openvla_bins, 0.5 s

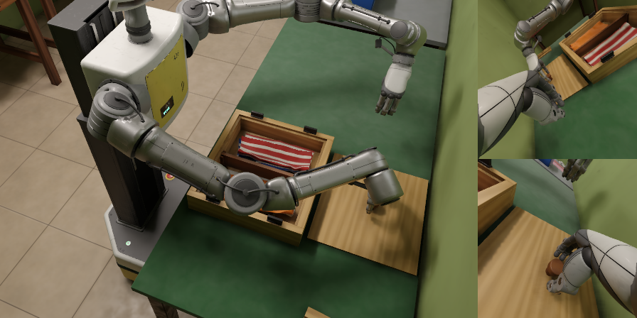R 406 127 1219, -1 63 77, 59 -62 52, 55, tips 13 15 134, 25 86 135, 6 86 135, -11 87 131. L 463 -166 1313, -1 63 77, 35 -72 60, 4, tips 17 -40 134, 25 -61 135, 7 -61 135, -11 -61 131. Base. Camera 1064, 1 -63 -77

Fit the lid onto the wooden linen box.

128 135 136 128 128 128 136 128 128 128 128 128 128 128 128 128 128 128 128 128 128 128 128 128 128 11 128 128 128 128 128 128 128 128 128 128 128 128 128 128 128
